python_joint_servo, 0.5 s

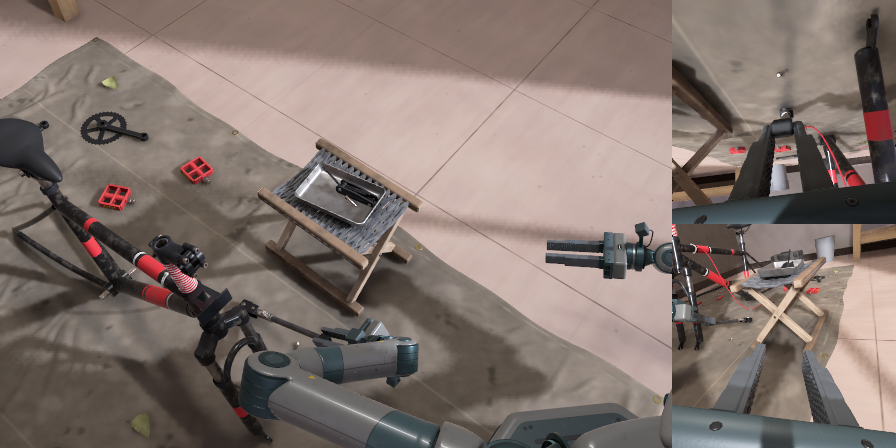R joints 45 47 -56 101 -65 31 -36, 650 -87 261, 33 91 -26, 85 -41 -33, 45. L joints 79 61 -121 126 17 -96 -48, 535 483 147, 53 60 -60, -75 66 0, 23. Torso joints 16. Camera -166 537 1596, 58 -7 -81, -11 -99 1
right.servo_j([0.785, 0.822, -0.985, 1.764, -1.136, 0.543, -0.635])
right.gripper.move(0.045)
left.servo_j([1.379, 1.062, -2.111, 2.198, 0.292, -1.676, -0.835])
left.gripper.move(0.023)
torso.move(0.016)

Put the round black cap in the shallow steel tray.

left.servo_j([1.371, 1.041, -2.100, 2.279, 0.310, -1.766, -0.805])
left.gripper.move(0.014)
